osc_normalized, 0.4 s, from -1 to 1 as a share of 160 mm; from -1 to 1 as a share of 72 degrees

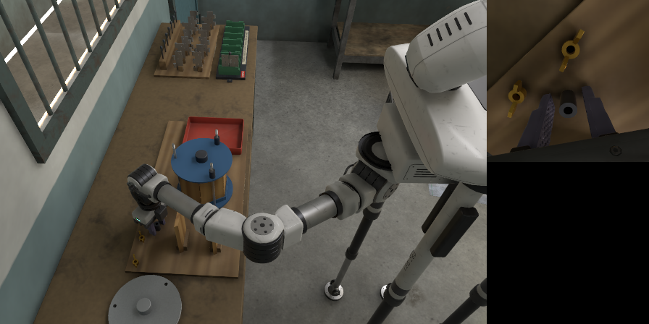R 851 11 847, 0 0 -100, -49 -87 0, 34. Camera 585 653 1829, 0 -68 -73, -100 -2 1

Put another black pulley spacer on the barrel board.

[-0.001, 0.000, 0.045, 0.000, 0.000, 0.000, 0.39]
